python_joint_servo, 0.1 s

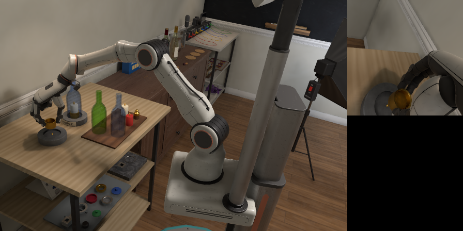R joints 23 44 72 26 54 -91, 773 -177 100, 0 -1 -100, 87 49 -1, 40, tips 22 32 177, 34 93 178, 9 93 178, -14 61 80, -31 59 72. Torso joints 520. Base. Camera 154 960 864, 4 -87 -49, -99 -11 11
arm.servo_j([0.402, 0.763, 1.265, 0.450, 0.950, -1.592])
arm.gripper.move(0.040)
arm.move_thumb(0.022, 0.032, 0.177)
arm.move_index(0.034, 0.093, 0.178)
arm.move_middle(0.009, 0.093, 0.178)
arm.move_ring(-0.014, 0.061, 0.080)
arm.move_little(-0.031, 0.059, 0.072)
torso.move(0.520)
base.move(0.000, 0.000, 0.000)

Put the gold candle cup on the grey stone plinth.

arm.servo_j([0.400, 0.765, 1.295, 0.479, 0.920, -1.611])
arm.gripper.move(0.025)
arm.move_thumb(0.023, 0.047, 0.174)
arm.move_index(0.033, 0.085, 0.176)
arm.move_middle(0.009, 0.087, 0.176)
arm.move_ring(-0.015, 0.061, 0.080)
arm.move_little(-0.030, 0.059, 0.073)
